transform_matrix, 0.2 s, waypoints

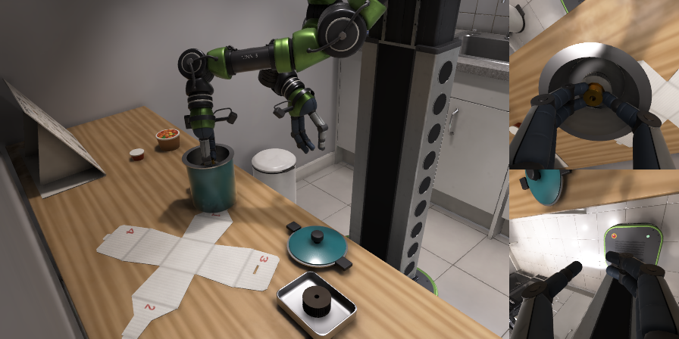R 257 4 953, -1 42 -91, 1 -91 -42, 34, tips 0 -26 145, 12 25 147, -12 25 147. L 507 -128 950, -5 -9 -100, 52 85 -10, 17, tips 0 18 143, 12 -16 146, -12 -16 145. Base. Camera 908 677 1440, -48 -71 -51, -80 59 -7
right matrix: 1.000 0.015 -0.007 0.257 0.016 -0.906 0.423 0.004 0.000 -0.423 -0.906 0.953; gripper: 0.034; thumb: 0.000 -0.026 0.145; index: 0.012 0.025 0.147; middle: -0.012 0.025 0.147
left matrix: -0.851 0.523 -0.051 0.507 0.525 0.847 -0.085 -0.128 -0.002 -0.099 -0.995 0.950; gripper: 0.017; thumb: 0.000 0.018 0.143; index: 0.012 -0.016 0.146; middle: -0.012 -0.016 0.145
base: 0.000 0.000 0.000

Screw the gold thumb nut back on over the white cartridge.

right matrix: 1.000 0.014 -0.008 0.257 0.016 -0.906 0.424 0.004 -0.001 -0.424 -0.906 0.953
left matrix: -0.692 0.718 -0.071 0.504 0.722 0.689 -0.070 -0.129 -0.001 -0.100 -0.995 0.943; gripper: 0.002; thumb: 0.000 -0.004 0.134; index: 0.012 0.002 0.139; middle: -0.012 0.000 0.139
